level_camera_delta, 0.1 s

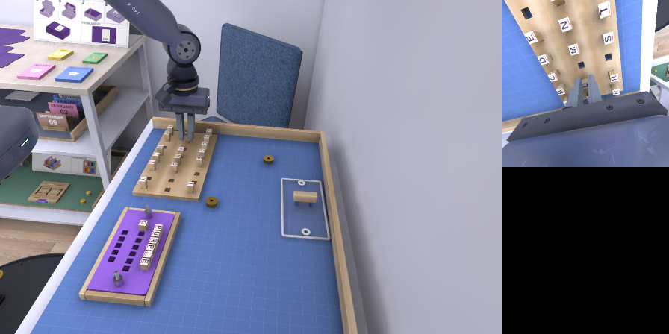R -135 472 752, 0 100 -1, -100 0 8, 12. Base. Camera 518, 3 60 80, 100 -5 0

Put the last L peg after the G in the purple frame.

R501491500500500500488 B500500500
